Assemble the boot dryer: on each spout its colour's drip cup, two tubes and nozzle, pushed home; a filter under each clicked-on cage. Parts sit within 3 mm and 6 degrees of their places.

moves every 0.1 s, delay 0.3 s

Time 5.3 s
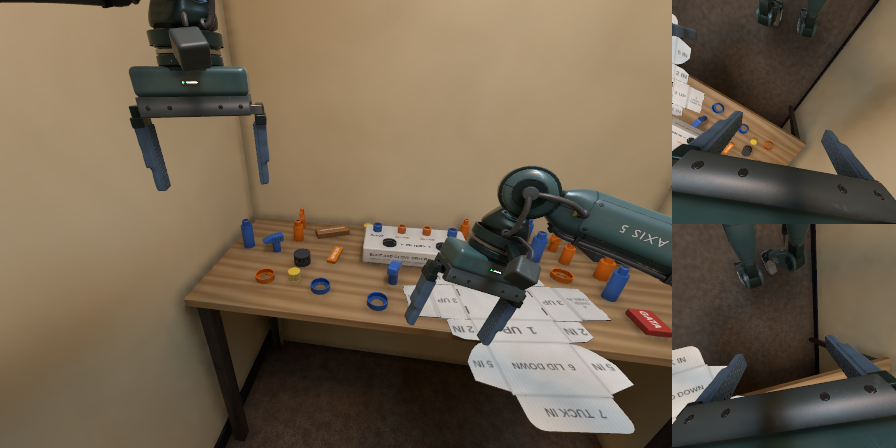C527 R537586330469594488405469499110e615551296 L461535343500600500402500481110e426493277 E488527

R492504503505495491500e486482512
R494503502505496492500e486482510
R496502502504496492500e489485508
R498501502504497493500e491488506
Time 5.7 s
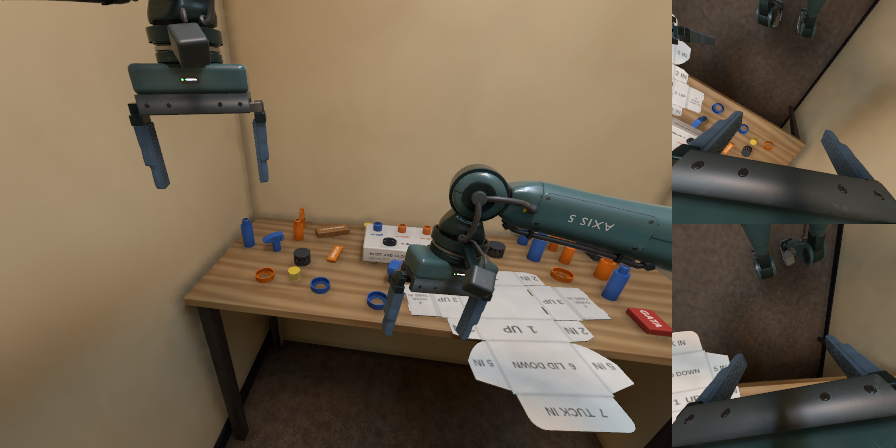C527 R530588331484598492402483488110e607543304 L461534342500600499402500481110e426493278 E488527

R499501503503498495500e492488504
R500501502502499496500
R500500502502499497500
R500500501
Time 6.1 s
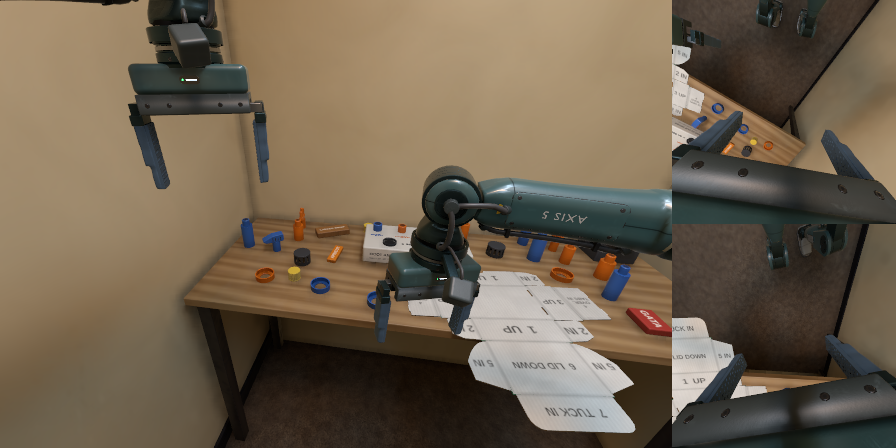C527 R529589332496600497402495482110e602537308 L461534342500600500402500481110e426493278 E488527

hold
hold
B501500500
B507498501
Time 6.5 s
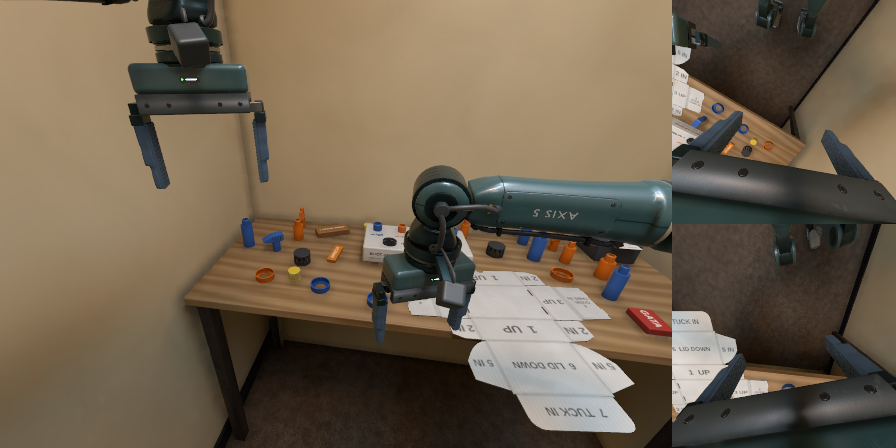C527 R529589333500600500402500480110e600535309 L461534342500600499402500481110e426493278 E488527

B517494501
B528491502
B539488503
B547485504
B554483505
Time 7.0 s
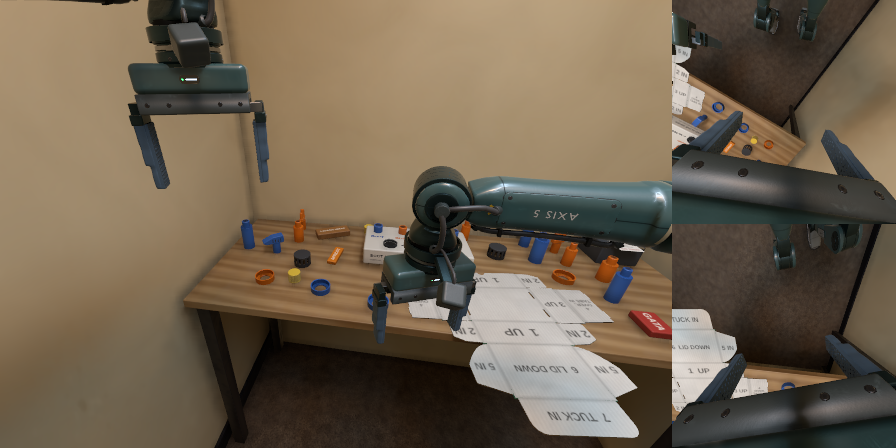C527 R529589333500600501402500480110e600535309 L461534343500600500402500481110e426493278 E488527

B559481505
B563480505
B566479505
B567479506
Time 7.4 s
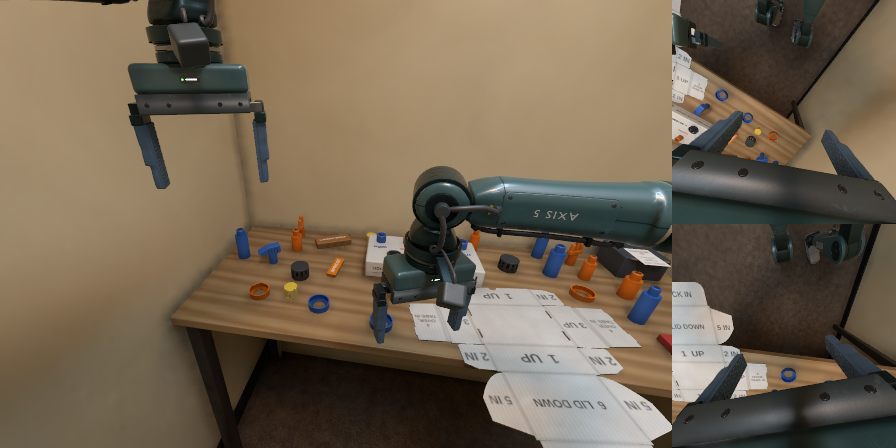C527 R529590333500600500402500480110e600535309 L461534343500600500402500481110e426493278 E488527

B566479506
B562480505
B558482505
B552484505
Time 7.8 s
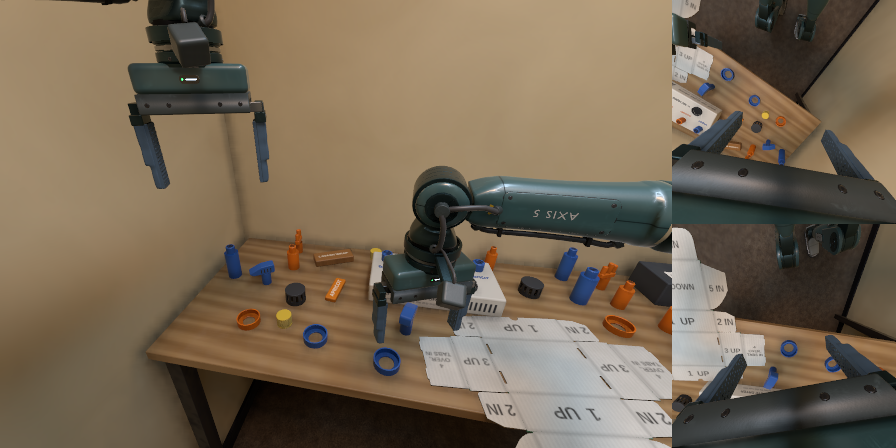C527 R529590333500600500402500480110e600535309 L461534343500600500402500481110e426493278 E488527

B545486504
B536488503
B527491502
B517495501
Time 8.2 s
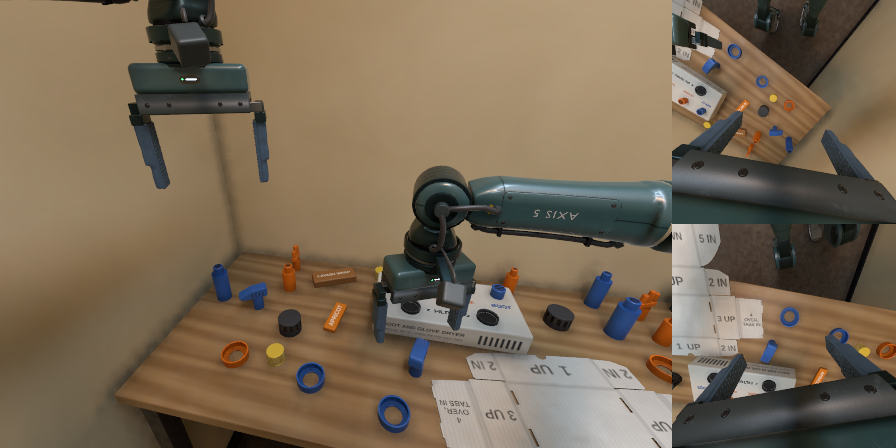C527 R529590333500600500402500480110e600535308 L461534342500600499402500481110e426493277 E488527

hold
hold
hold
hold
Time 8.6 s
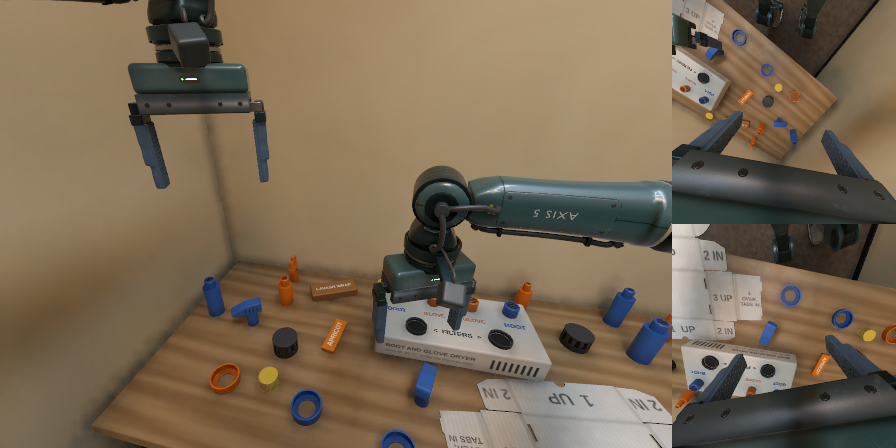C528 R529590333500600500402500480110e600535308 L461534342500600499402500481110e426493277 E488527

hold
hold
hold
R495503501500502500500
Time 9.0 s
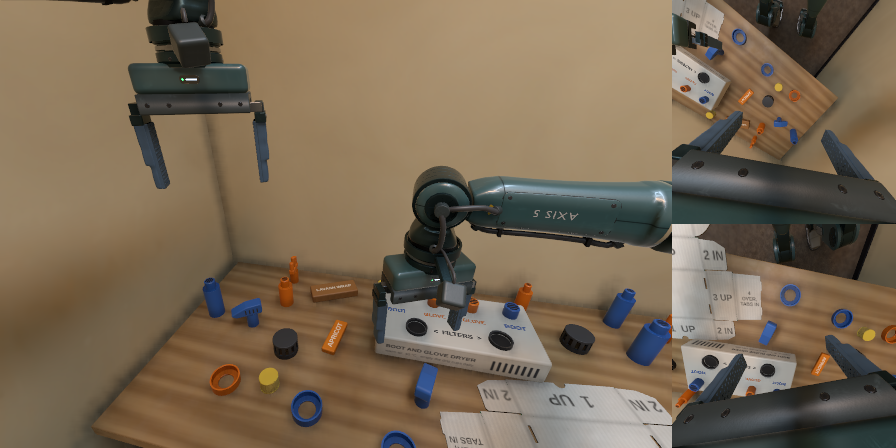C527 R529590333500600500402500480110e600535309 L461534343500600500402500481110e426493278 E488527

R488508503500505500500
R477515507500510500500
R467521509500514500460
R461525510500516500460
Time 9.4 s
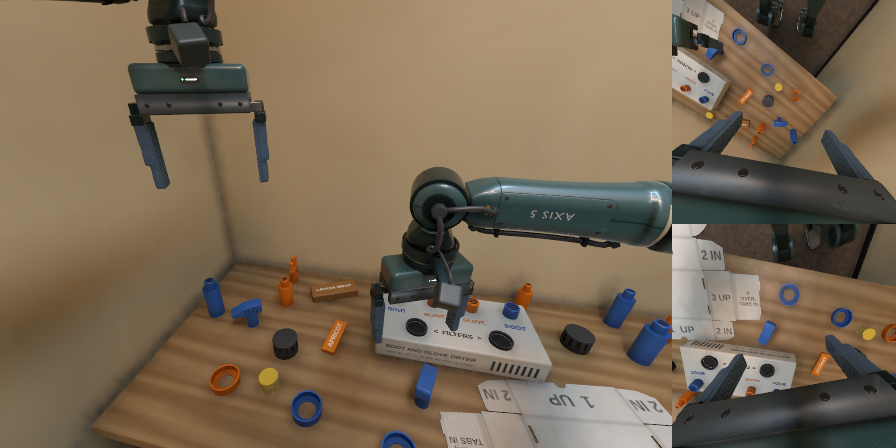C527 R527590333500600500402500482110e599535309 L461534343500600500402500481110e426493278 E488527

R459526511501517500460
R459526512501518500462
R459526511501518500500e459508515
R459526511500518500500
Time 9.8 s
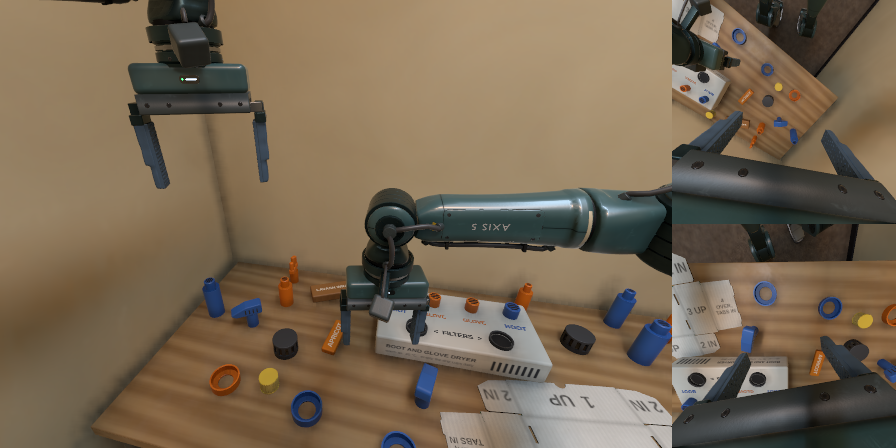C527 R514599337500600500400500502093e588537317 L461534343500600500402500481110e426493277 E488527

R459526511501518501500
R459526511501518501500
R459526511501518500500
R458526512500517500500
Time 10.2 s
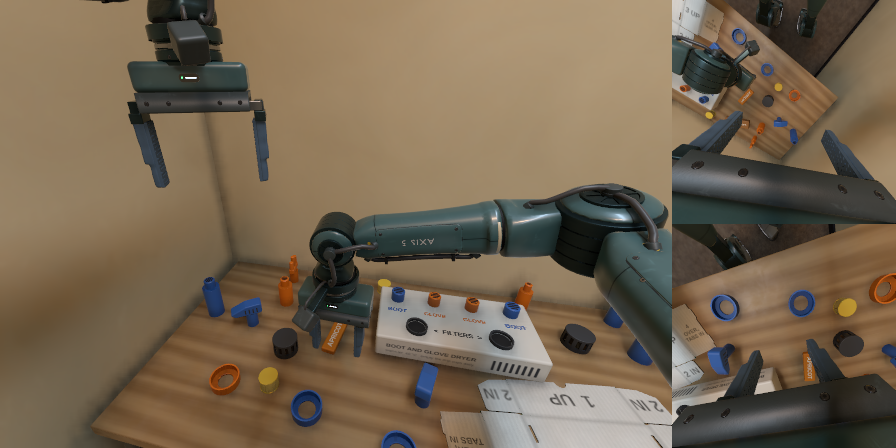C527 R496610341501600500404501528059e570541324 L461534342500600500402500481110e426493278 E488527

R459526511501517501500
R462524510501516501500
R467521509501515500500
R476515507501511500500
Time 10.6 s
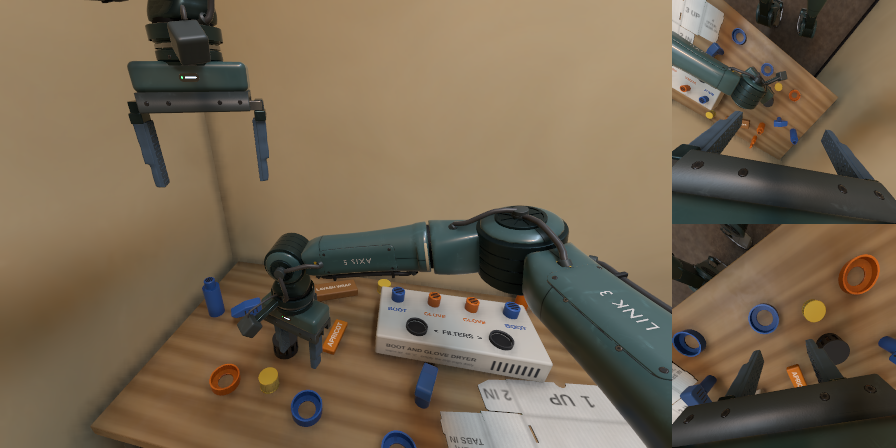C527 R479621346501600499414501552059e551548326 L461534343500600500402500481110e426493277 E488527

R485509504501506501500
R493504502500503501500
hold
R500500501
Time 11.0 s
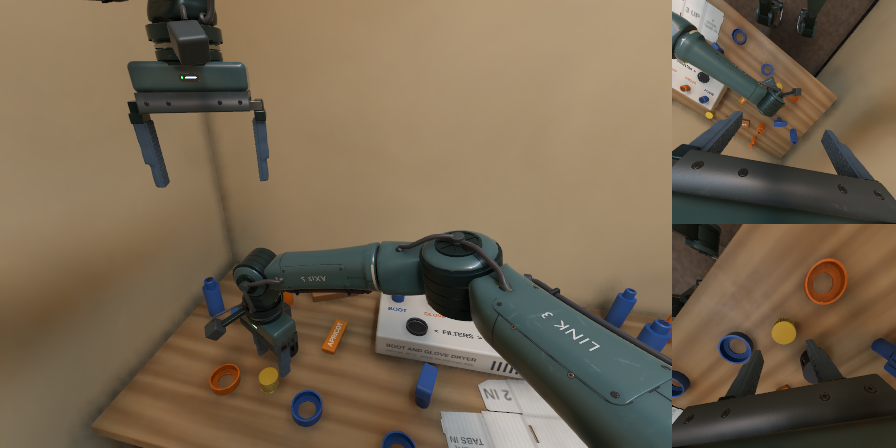C527 R467629349501600500426501567059e535555323 L461534343500600500402500481110e426493277 E488527

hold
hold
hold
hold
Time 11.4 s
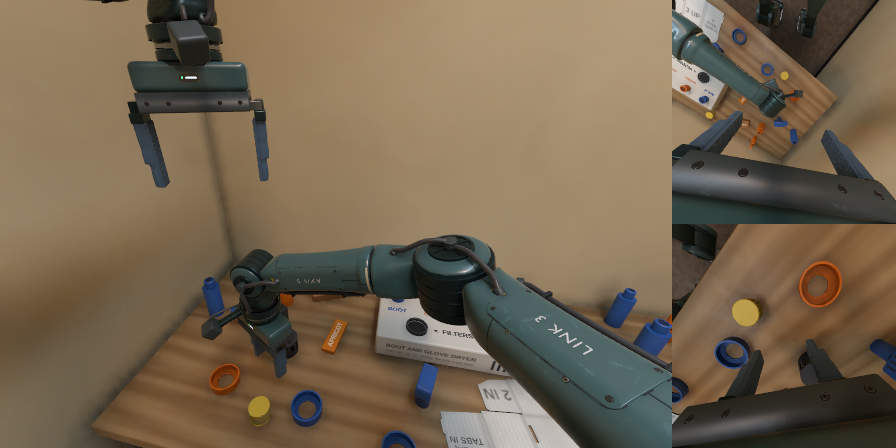C527 R465629350500600500427500568059e533556323 L461534343500600500402500481110e426493278 E488527

R499501494
R498501486
R497502473
R497503464
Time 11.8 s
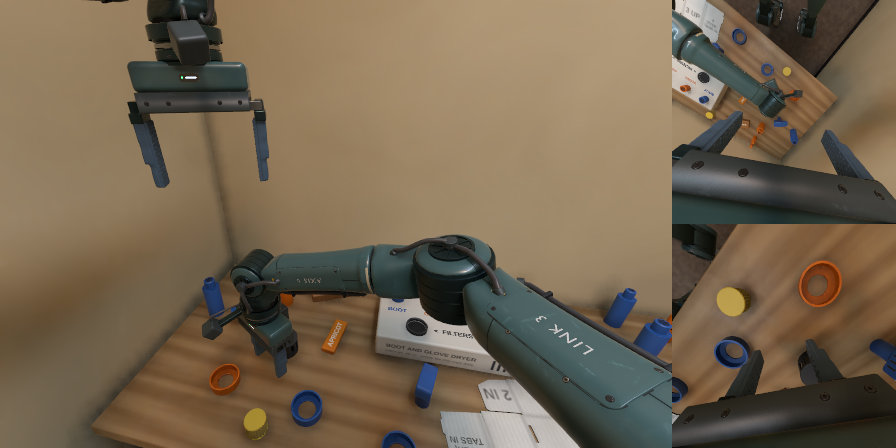C527 R465629350500600500427500568059e533556323 L461534343500600500402500481110e426493278 E488527

R496504460
R496503463
R497503472
R498502482
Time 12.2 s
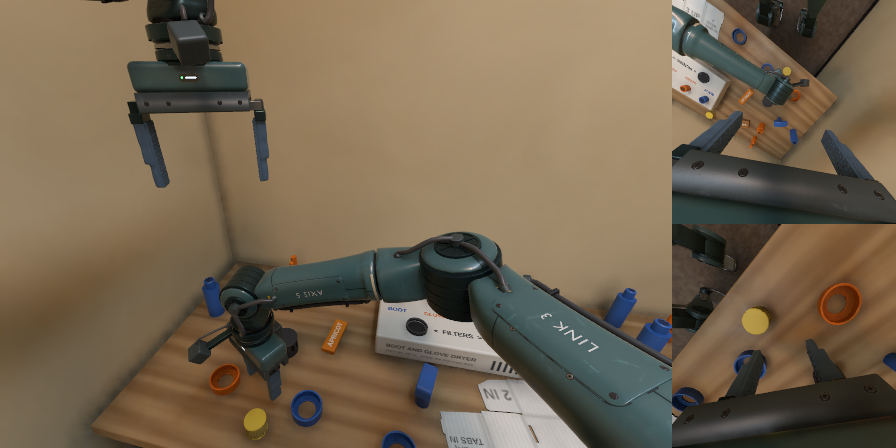C527 R464630338500600500427500568059e535555323 L461534343500600500402500481110e426493278 E488527

R499501492
hold
hold
hold
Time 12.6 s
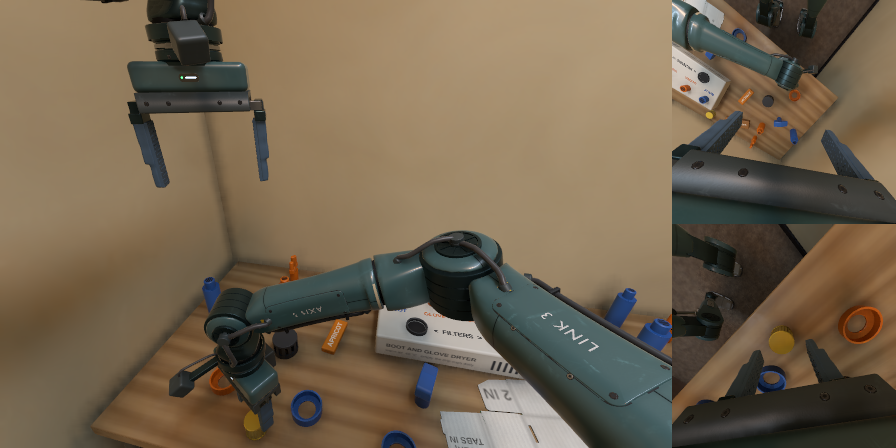C527 R463631327500600500427500568059e535555323 L461534343500600500402500481110e426493278 E488527

R500507499
R501513499
R501515499
R500513500
R500512500
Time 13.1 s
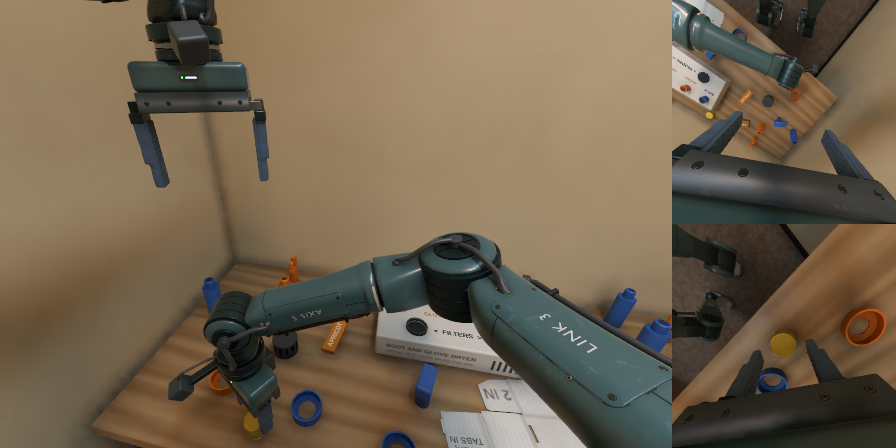C527 R463633327500600500427500568059e535556323 L461534343500600500402500481110e426493278 E488527

R500510500
R500506500
hold
hold
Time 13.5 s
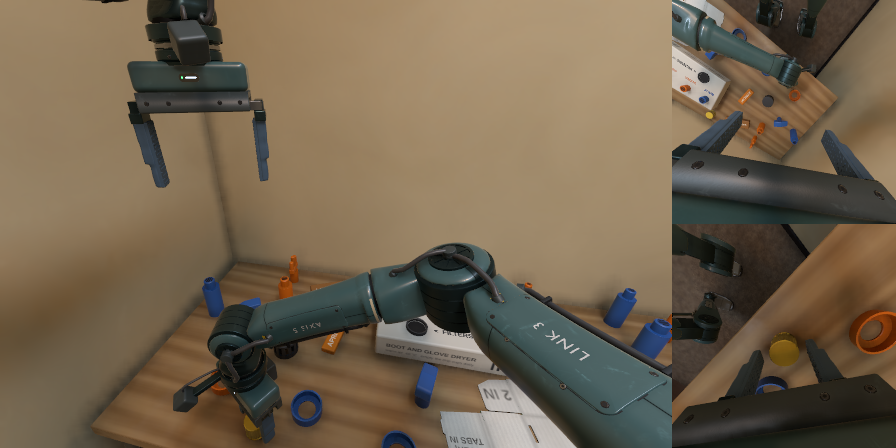C527 R463639327500600500427500568059e534559323 L461534343500600500402500481110e426493278 E488527

R500500500500500500476
hold
hold
hold
hold
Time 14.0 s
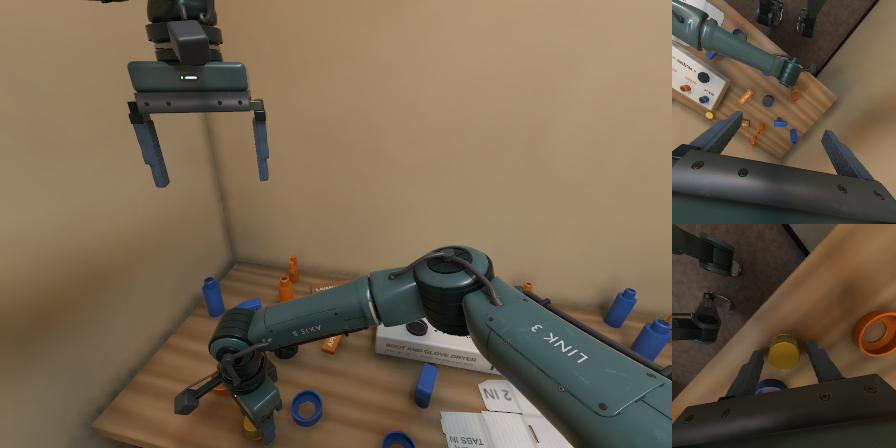C527 R463640327500600500427500568056e534560323 L461534343500600500402500481110e426493278 E488527

R500500500500500500497
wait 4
R501492501 L499508501501500500500
R504484502 L497518502
R516475505e518480506 L493533503502499501500
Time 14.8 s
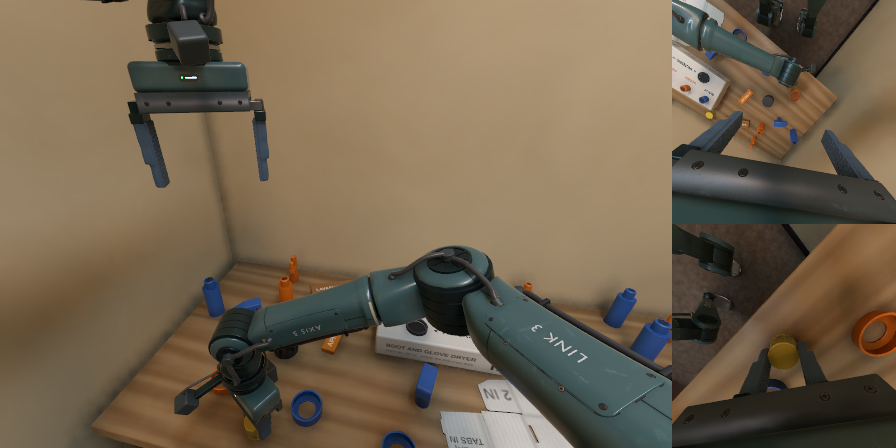C527 R463640327500600500427500568037e534560323 L461534343500600500402500481110e426493278 E488527

R530471509 L491546504504498501500
R542474512 L490553505504498501500
R549480513 L490555505504498501500
R552485514 L490556506505498501500e481517507
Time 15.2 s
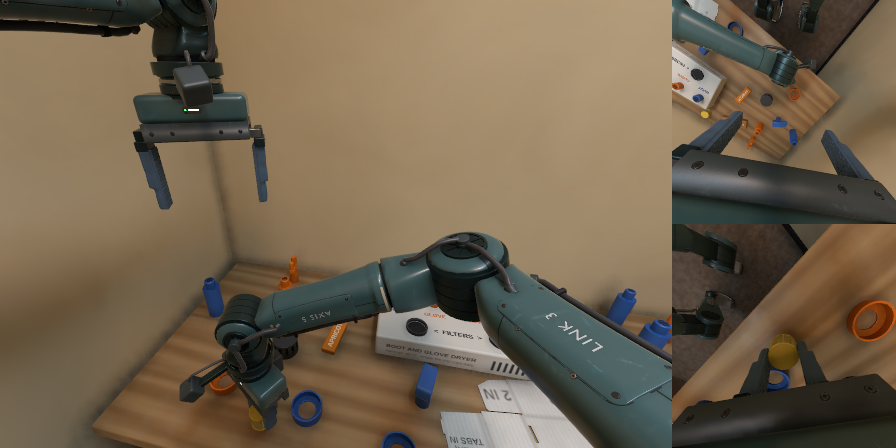C527 R468632328500600500427500568037e538556324 L459544344499600502402500480110e423494278 E488527

R553488515 L490556505505498501500
R554489515 L489556505504498501500e482524510
R554489515 L489556505504499501500e484526512
R554490514 L489556505504499501500e484530512
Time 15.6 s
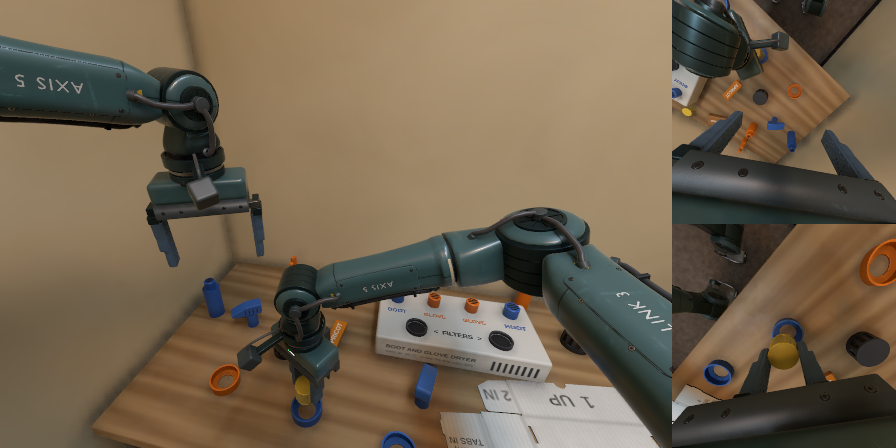C527 R488624334500600500427500568037e557549326 L455568346498600509403500477110e414499279 E488527

R554490514 L489555505505498501500e488529512
R554490514 L490556505505498501500e488533512
R553489515 L489555505504498501500e488538512
R554491515 L489556505504498501500e490539511
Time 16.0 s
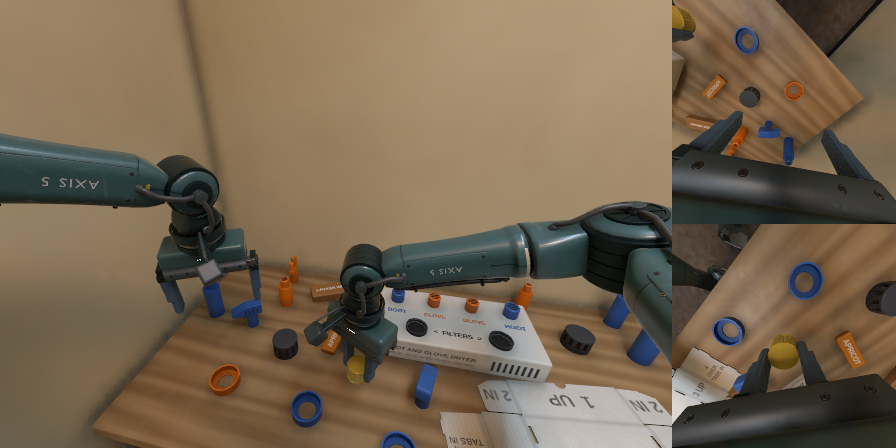C527 R511620340500600500427499568037e578545322 L450591348496599514403500475110e408510284 E488527

R554492515 L489555506505498501500e493537509
R555495514 L490552504504499502500e495538508
R555498514 L491548503504499502470e496536506
R555499515 L494535503e498527504
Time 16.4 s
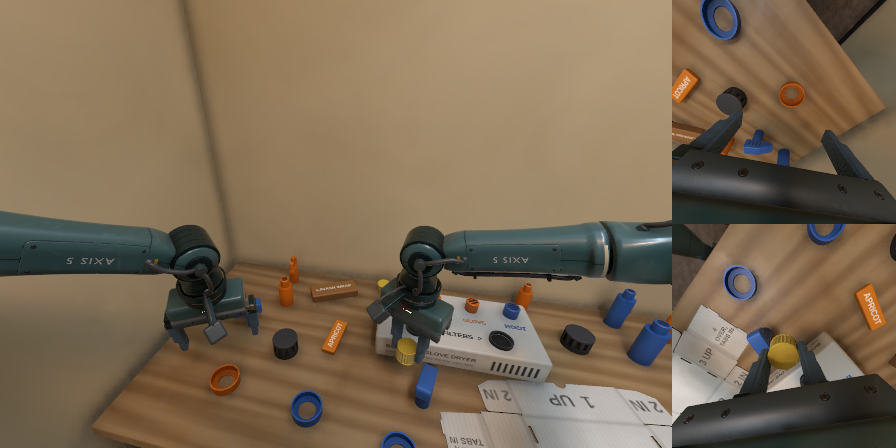C527 R533616346500600500427499568037e596543313 L446615350494598520404500472110e403525289 E488527

R554500515 L497522502e500515502
R555500515500500499500 L499510501
R554501514
R552502514
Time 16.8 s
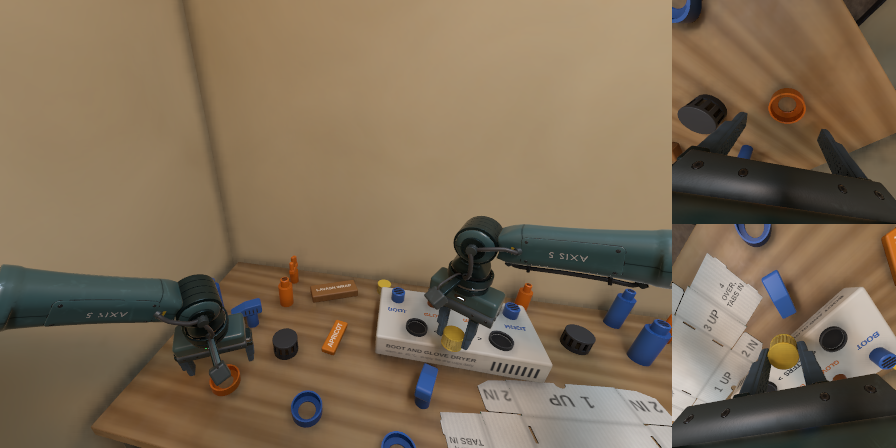C527 R556615352500600501427499568037e608543303 L443632351492597525404500471094e402539292 E488527

R546504512
R534504509
R521503506
R509502503
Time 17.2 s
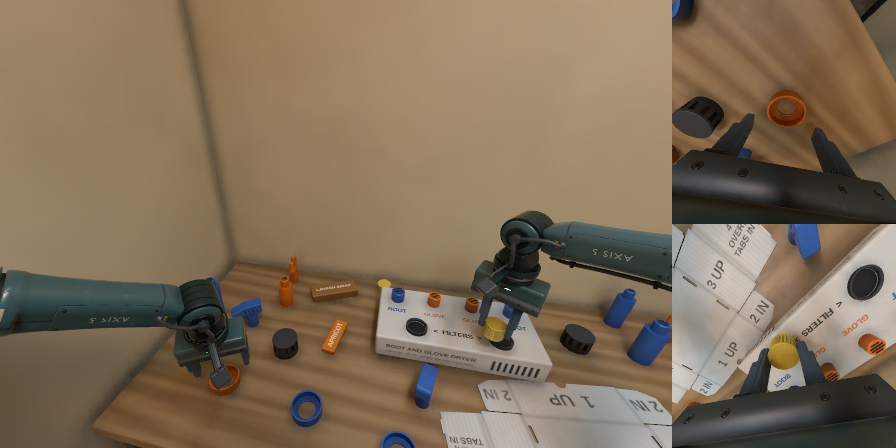C527 R578615359500600500427500568037e615545295 L443634351492597525404500471080e402541292 E488527

hold
hold
hold
hold
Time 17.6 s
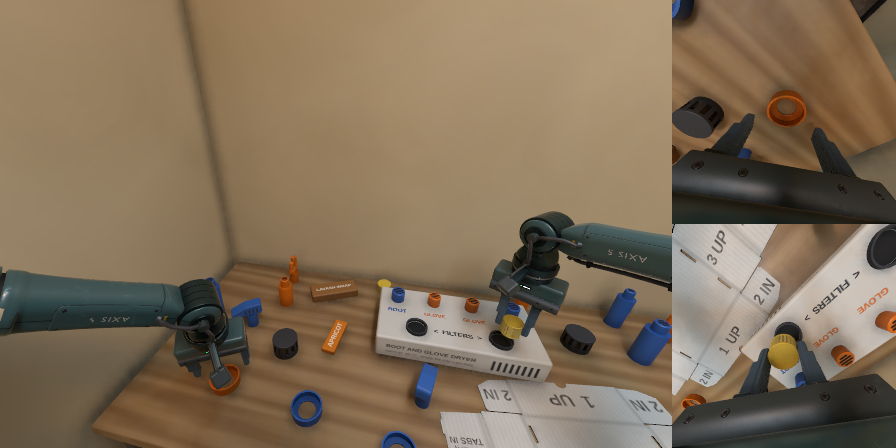C527 R586616361500600501427500568037e616546293 L443634351492597525404500471080e402541292 E488527

R497505501
R495509503
R495512503e495499506
R497512502
R499511501
R500510500
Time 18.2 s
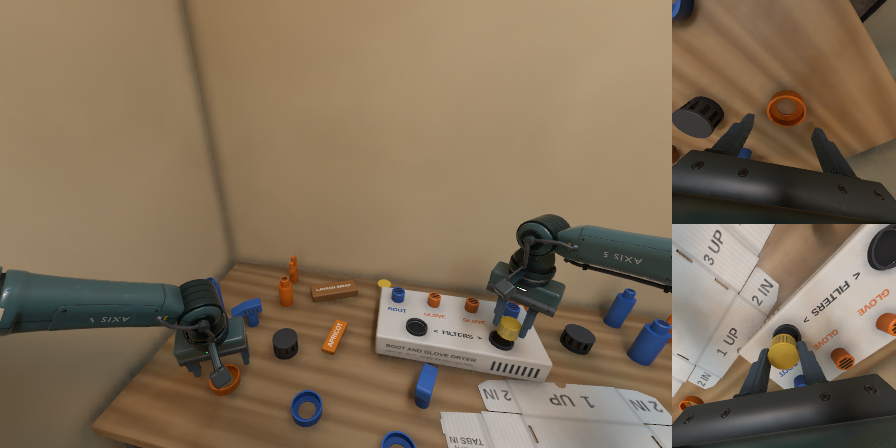C527 R585618361500600501427500568037e616547294 L443634351492597525404500471080e402541292 E488527

R500506500
R499503500
R499504500
R500505500
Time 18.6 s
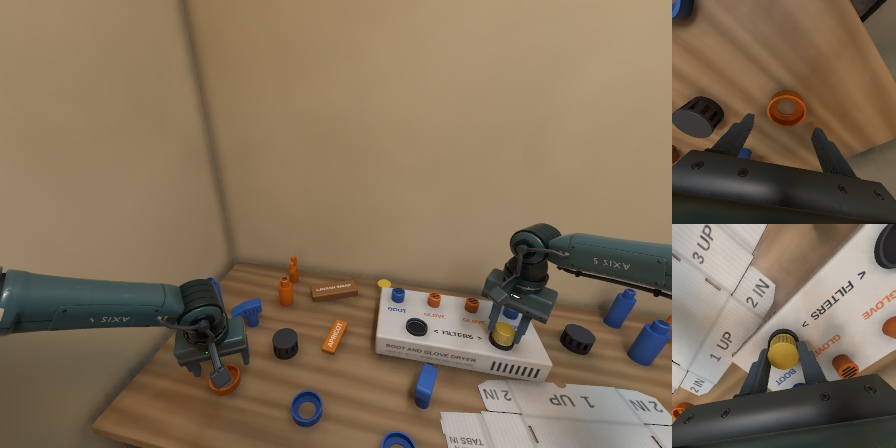C527 R584623362500600501427500568037e614547296 L443634351492597525404500471080e402541292 E488527

R501504500
hold
hold
R500502500500500500515
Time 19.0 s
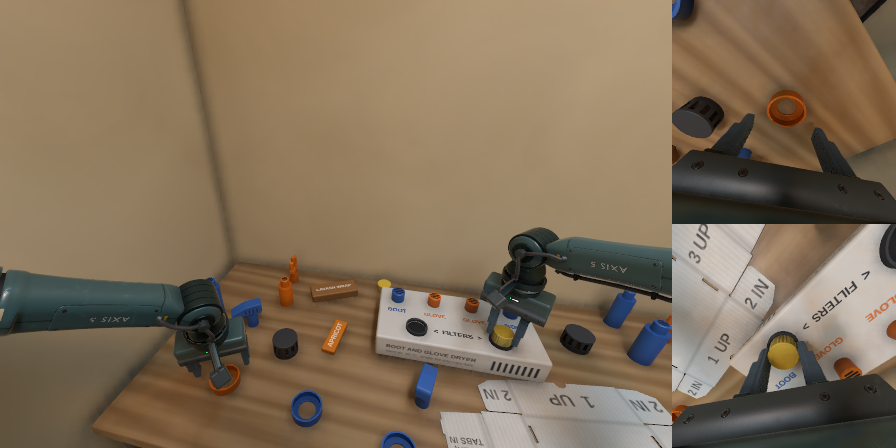C527 R584625362500600501427500568037e614547296 L443634351492597525404500471080e402541292 E488527

hold
hold
hold
R500500500
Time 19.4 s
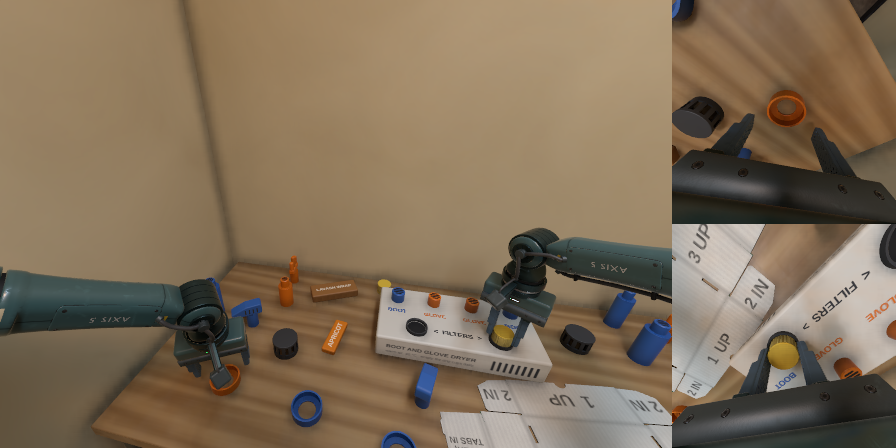C527 R584625362500600501427500568042e614548296 L443634351492597525404500471080e402541292 E488527

hold
R500497500
R500491500
R498484499
R495478497
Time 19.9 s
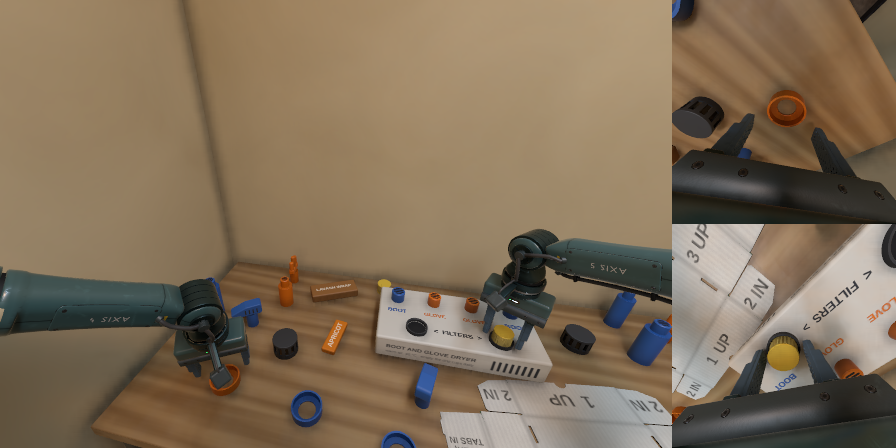C527 R584625362500600501427500568052e614548296 L443634351492597525404500471080e402541292 E488527

R487480491
R477487483
R466496475
R459500471
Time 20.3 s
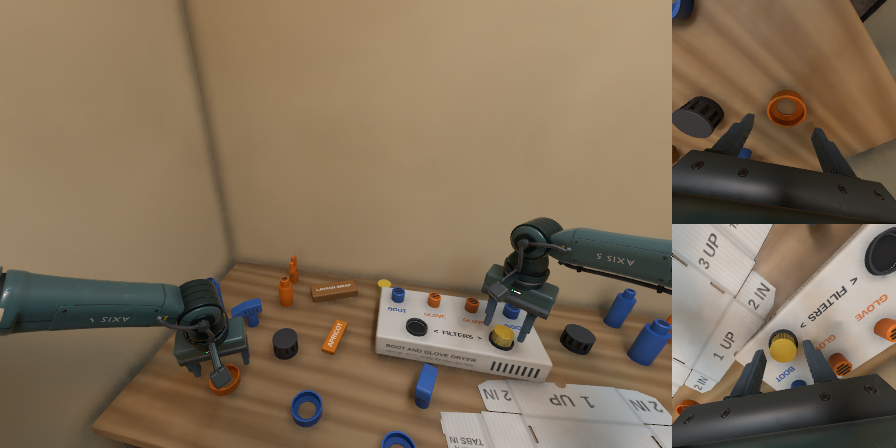C527 R583618361500600501427499568052e615546295 L443634351492597525404500471080e402541292 E488527

R455503468500500500528e497498504
R455503467e494495507
R455503467e491497511
R455503467499500501500e488500514
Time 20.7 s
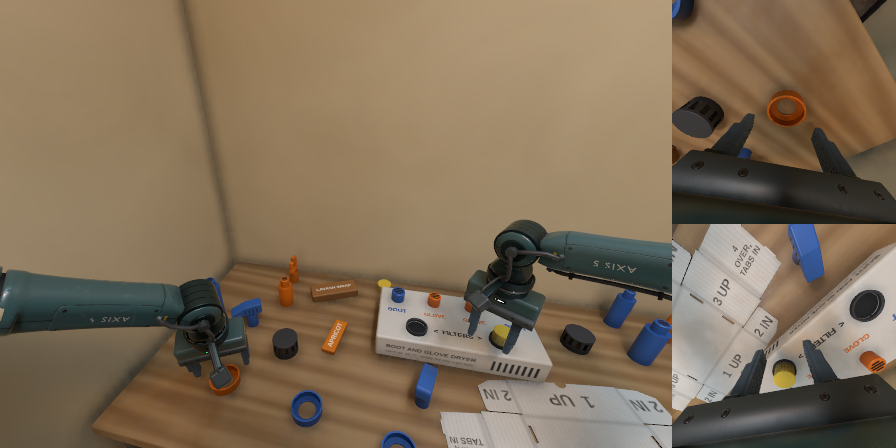C527 R568616350501600501427500568053e616545294 L443634351492597525404500471080e402541292 E488527

R455503468
R455505468
R455509468
R457516469
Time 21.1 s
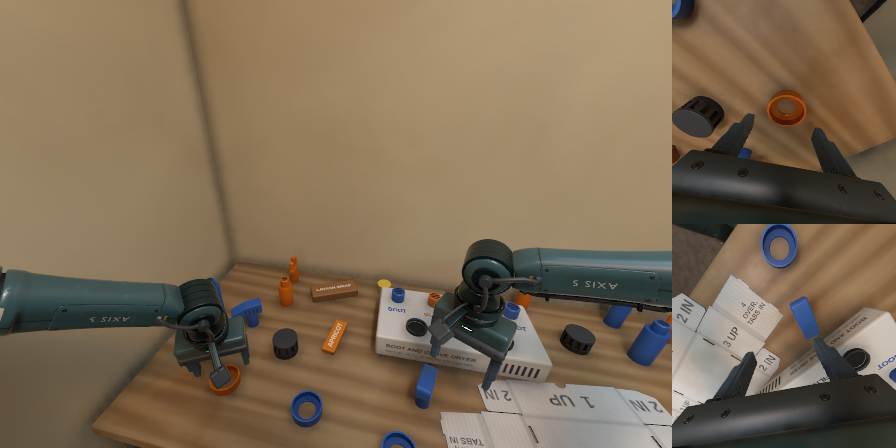C527 R549617336500600501427500568080e613544298 L443634351492597525404500471080e402541292 E488527

R463524472e472507524
R473533479
R483533487
R491525493 L500500500
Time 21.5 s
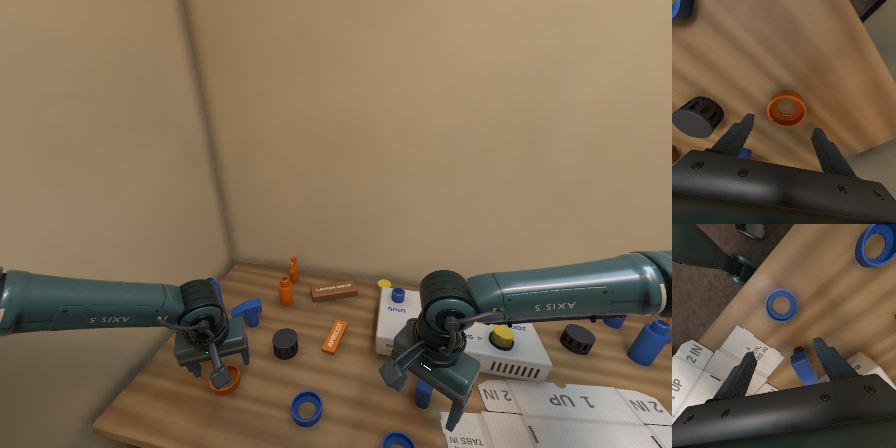C527 R531622323500600500427500568080e603546307 L443634351492597525404500471080e402541292 E488527

R496514497
R499506499
hold
hold
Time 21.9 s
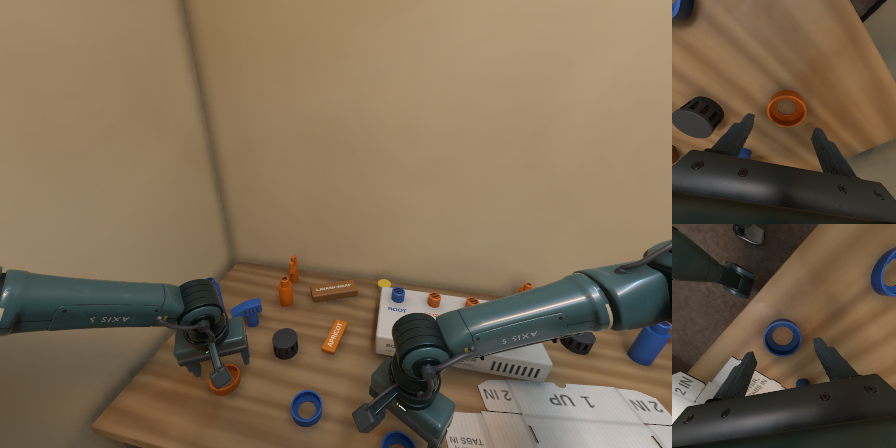C527 R524634318500600500427500568080e595551314 L443634351492597525404500471080e402541292 E488527

hold
R499506499
R498512497
R499513497
R500510499
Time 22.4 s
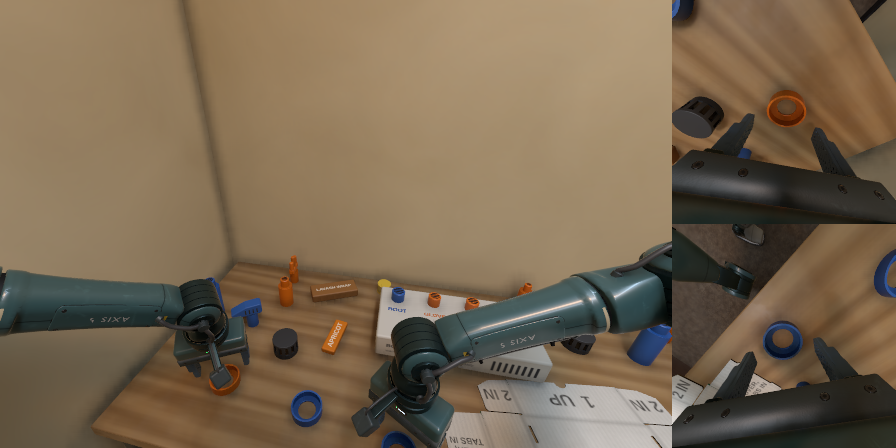C527 R524635318500600500427500568080e594552314 L443634351492597525404500471080e402541292 E488527

R500509500
R500509500
hold
hold
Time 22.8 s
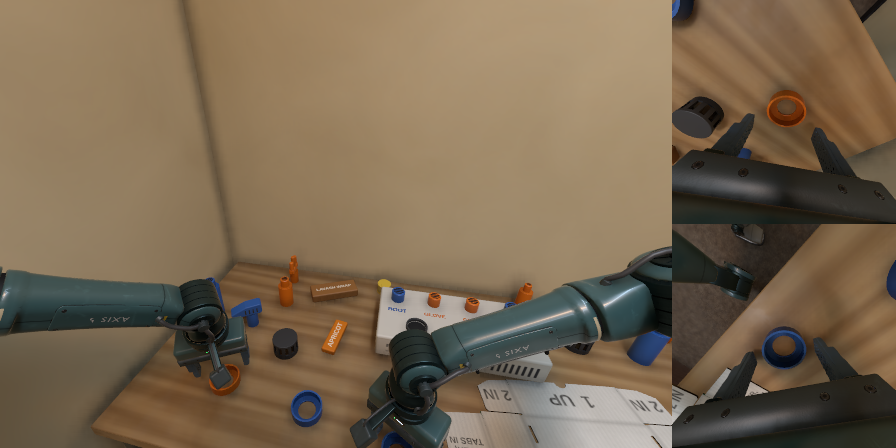C527 R524640317500600500427500568080e593555315 L443634351492597525404500471080e402541292 E488527

hold
R500500500500500500475
hold
hold
hold
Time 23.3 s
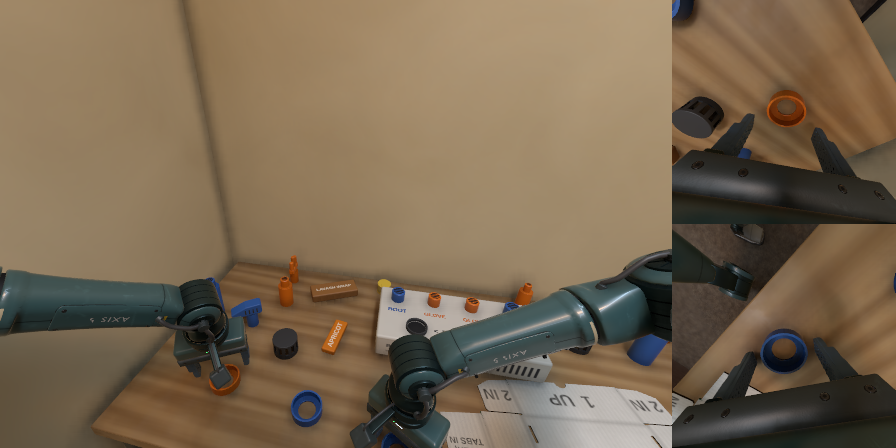C527 R524642317500600500427500568080e592556315 L443634351492597525404500471080e402541292 E488527

hold
R500500500500500500496
hold
hold
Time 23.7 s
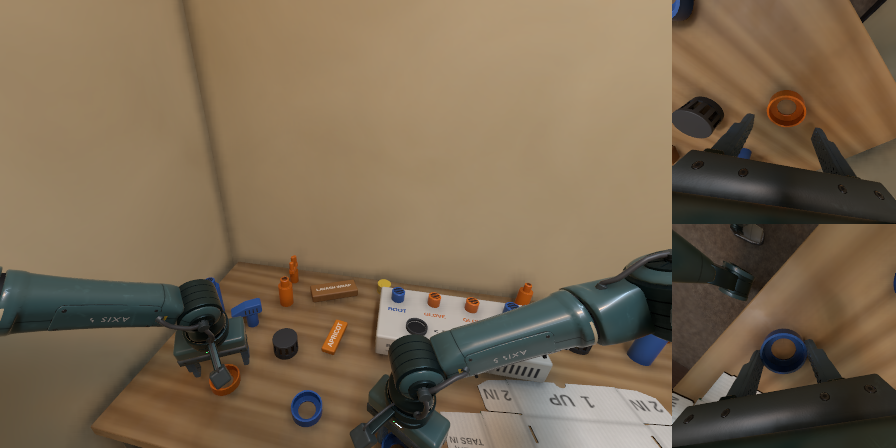C527 R524642317500600500427500568057e592556315 L443634351492597525404500471080e402541292 E488527

R500493501
R502484502
R506471505
R511461510
R517457515
R522457519e522478483
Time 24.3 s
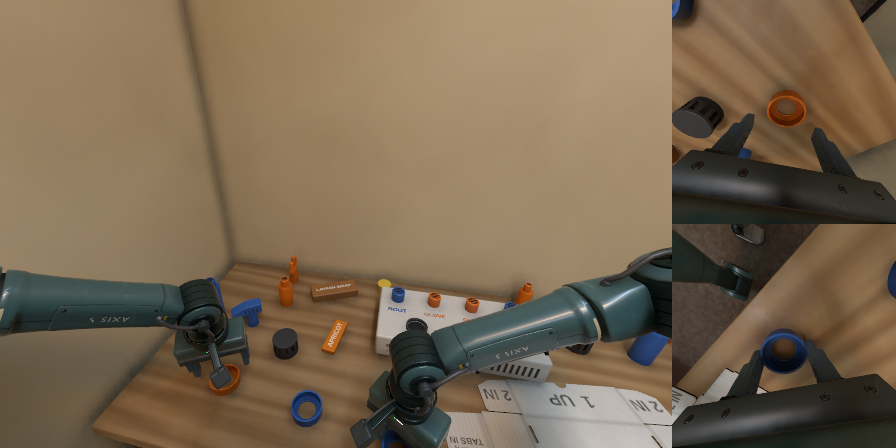C527 R524639317500600500427500568057e593554314 L443634351492597525404500471080e402541292 E488527

R529467524e522482481
R536478530
R540488532
R541492534
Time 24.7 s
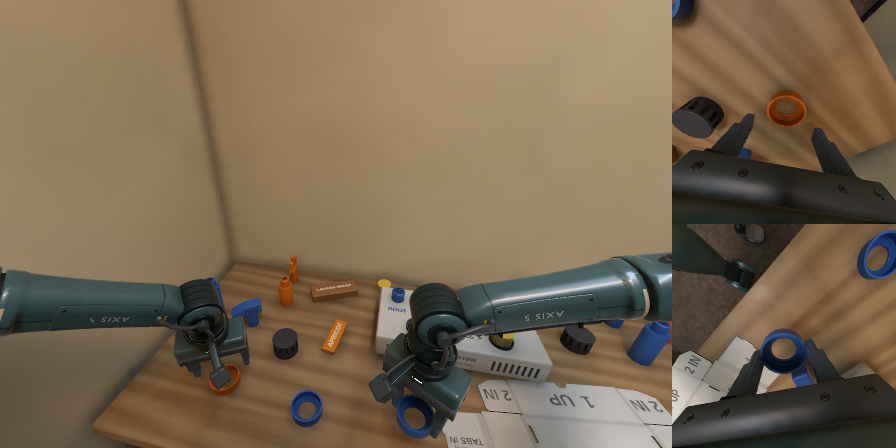C527 R531622323500600500427499568057e602546309 L443634351492597525404500471080e402541292 E488527

R541494535
R540494534
R541494534500500499500
R541494534
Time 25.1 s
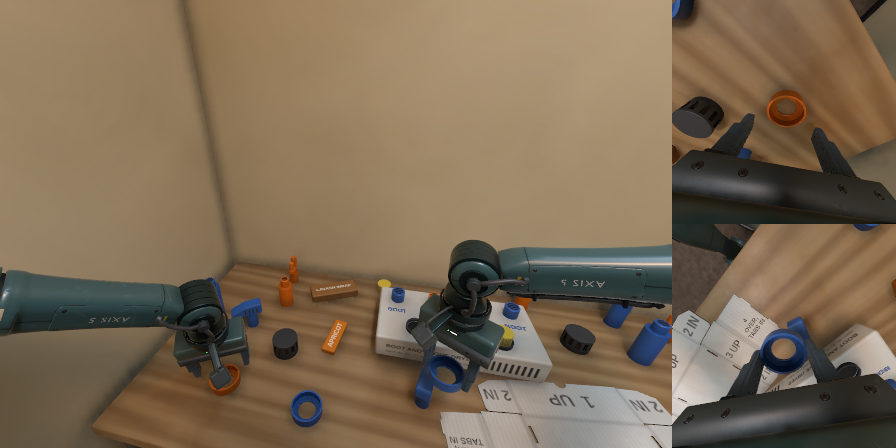C527 R546615336500600500427500568057e611544300 L443634351492597525404500471080e402541292 E488527

R542495534e502497497
R540496534
R540496534
R540498534
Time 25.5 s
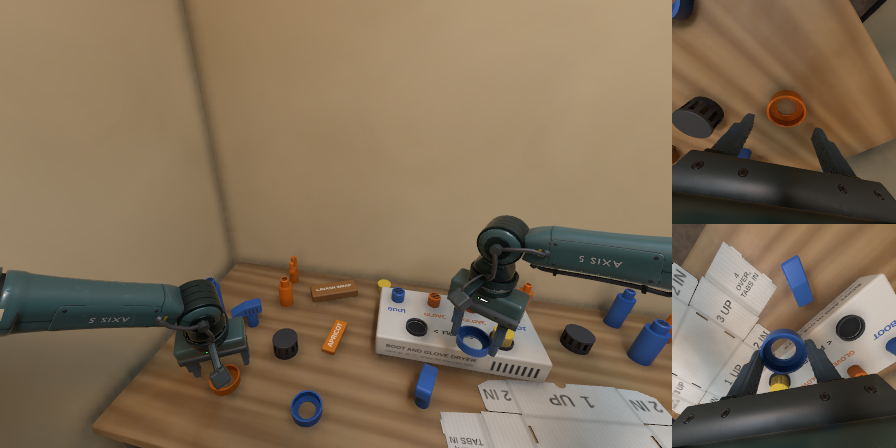C527 R563613350500600500427500568057e614544297 L443634351492597525404500471080e402541292 E488527

R542501534
R540505533
R536509530
R531512527
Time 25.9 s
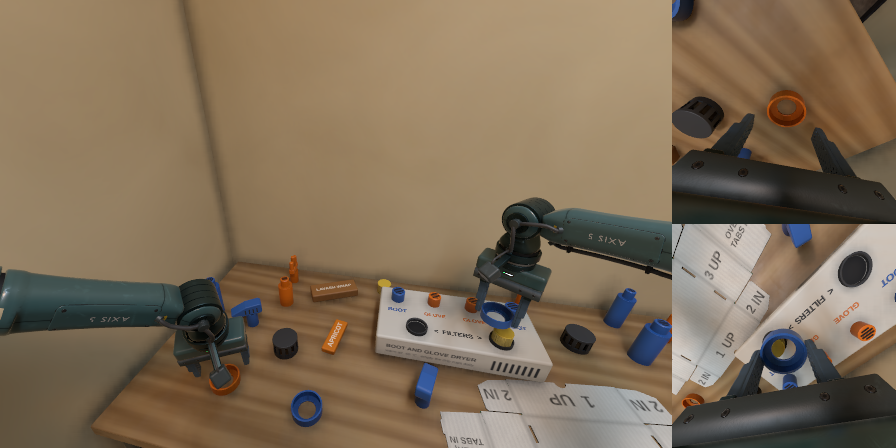C527 R580611365500600500427500568057e613544298 L443634351492597525404500471080e402541292 E488527

R523512520
R514508512
R506504506
hold
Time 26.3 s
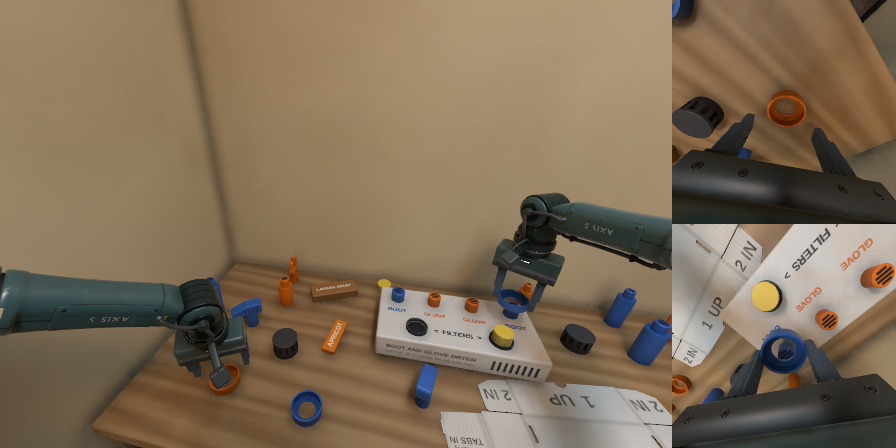C527 R596614378500600500427500568057e607546304 L443634351492597525404500471080e402541292 E488527

hold
hold
R500505500 L500510498
R499510501 L501519496e500513501
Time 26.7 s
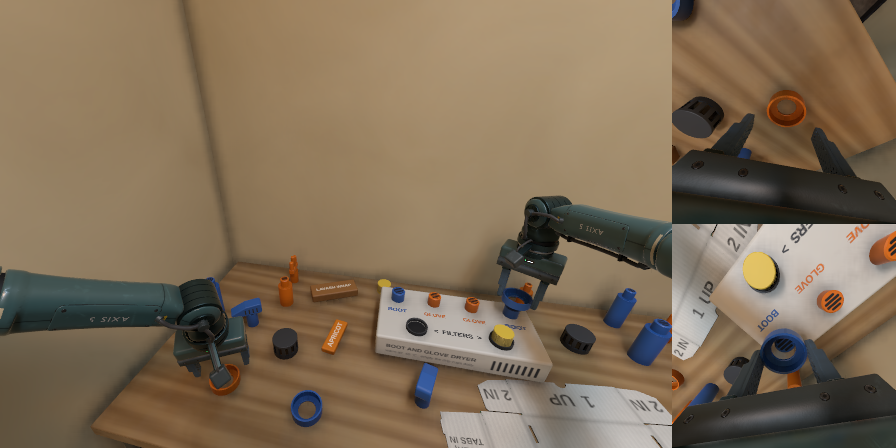C527 R599617381500600500427500568057e604548307 L443634351492597525404500471080e402541292 E488527

R499512501 L501518497e498517500
R499510501 L500511499e497513499
R500509500 L499508500e498508499
R500511500 L500508500
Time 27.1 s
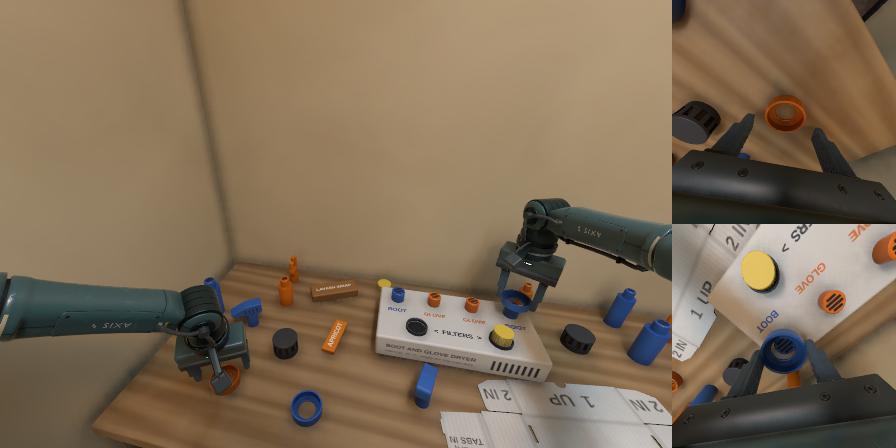C527 R599618381500600500427500568057e604549307 L443637351492597525404500471080e402543293 E488527

R500511500 L500506500
R500510500
R500509500
R500508500
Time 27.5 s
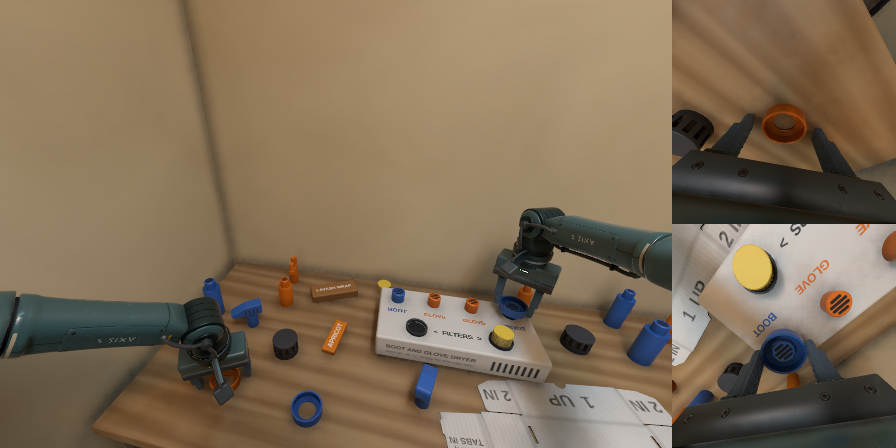C527 R599623381500600500427500568057e603551308 L443642350492597525404500471080e402548293 E488527

hold
hold
hold
L500500500500500500475
